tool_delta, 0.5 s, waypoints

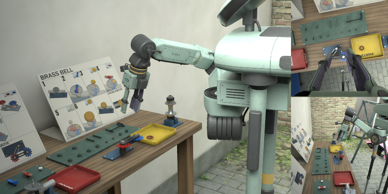R -82 500 1460, -25 95 17, 74 8 66, 40. Camera 675, -1 30 95, 100 4 0

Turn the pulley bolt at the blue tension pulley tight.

R532490466499523431500
